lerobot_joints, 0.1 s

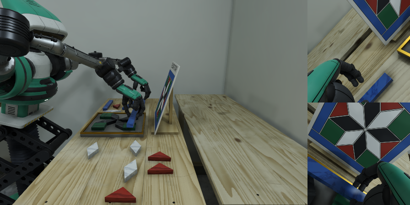R joints -39 138 50 115 71 -55 79, 560 -134 879, 0 -1 -100, 100 0 0, 20, tips 15 30 124, 24 65 125, 6 65 125, -10 43 56, -22 42 51. L joints 109 63 -95 113 68 -59 43, 571 195 870, 0 -1 -100, -97 24 0, 35, tips 15 -22 124, 24 -72 125, 7 -72 125, -10 -40 66, -22 -39 60. Torso joints 155. Base. Camera 652 -926 1155, -1 96 -27, 100 1 0
{"right_j1.pos": -39.0, "right_j2.pos": 137.9, "right_j3.pos": 50.2, "right_j4.pos": 115.0, "right_j5.pos": 70.7, "right_j6.pos": -55.0, "right_j7.pos": 78.9, "right_grip.pos": 21, "right_thumb_x.pos": 14.9, "right_thumb_y.pos": 29.5, "right_thumb_z.pos": 123.9, "right_index_x.pos": 23.6, "right_index_y.pos": 64.8, "right_index_z.pos": 125.4, "right_middle_x.pos": 6.3, "right_middle_y.pos": 64.6, "right_middle_z.pos": 125.4, "right_ring_x.pos": -10.0, "right_ring_y.pos": 43.0, "right_ring_z.pos": 55.9, "right_little_x.pos": -21.9, "right_little_y.pos": 41.6, "right_little_z.pos": 51.0, "left_j1.pos": 108.9, "left_j2.pos": 62.7, "left_j3.pos": -95.1, "left_j4.pos": 112.7, "left_j5.pos": 67.6, "left_j6.pos": -59.0, "left_j7.pos": 43.0, "left_grip.pos": 36, "left_thumb_x.pos": 15.2, "left_thumb_y.pos": -22.1, "left_thumb_z.pos": 124.3, "left_index_x.pos": 23.7, "left_index_y.pos": -71.9, "left_index_z.pos": 125.2, "left_middle_x.pos": 6.6, "left_middle_y.pos": -71.9, "left_middle_z.pos": 125.1, "left_ring_x.pos": -9.8, "left_ring_y.pos": -40.2, "left_ring_z.pos": 66.1, "left_little_x.pos": -21.6, "left_little_y.pos": -39.1, "left_little_z.pos": 59.9, "t1.pos": 154.8, "forward.pos": 0.0, "left.pos": 0.0, "turn_left.pos": 0.0}

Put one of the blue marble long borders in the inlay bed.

{"right_j1.pos": -45.8, "right_j2.pos": 143.2, "right_j3.pos": 55.6, "right_j4.pos": 110.7, "right_j5.pos": 68.5, "right_j6.pos": -57.0, "right_j7.pos": 81.9, "right_grip.pos": 6, "right_thumb_x.pos": 15.9, "right_thumb_y.pos": 42.3, "right_thumb_z.pos": 120.3, "right_index_x.pos": 23.3, "right_index_y.pos": 58.8, "right_index_z.pos": 123.0, "right_middle_x.pos": 5.5, "right_middle_y.pos": 57.6, "right_middle_z.pos": 122.1, "right_ring_x.pos": -10.2, "right_ring_y.pos": 43.3, "right_ring_z.pos": 55.8, "right_little_x.pos": -21.5, "right_little_y.pos": 41.6, "right_little_z.pos": 50.9, "left_j1.pos": 108.3, "left_j2.pos": 65.0, "left_j3.pos": -96.2, "left_j4.pos": 112.9, "left_j5.pos": 63.2, "left_j6.pos": -61.0, "left_j7.pos": 50.1, "left_grip.pos": 37, "left_thumb_x.pos": 15.4, "left_thumb_y.pos": -21.8, "left_thumb_z.pos": 124.4, "left_index_x.pos": 23.7, "left_index_y.pos": -72.0, "left_index_z.pos": 125.2, "left_middle_x.pos": 6.6, "left_middle_y.pos": -72.1, "left_middle_z.pos": 125.1, "left_ring_x.pos": -9.8, "left_ring_y.pos": -40.2, "left_ring_z.pos": 66.7, "left_little_x.pos": -21.4, "left_little_y.pos": -39.1, "left_little_z.pos": 60.0, "t1.pos": 155.4, "forward.pos": 0.1, "left.pos": 0.0, "turn_left.pos": 0.0}
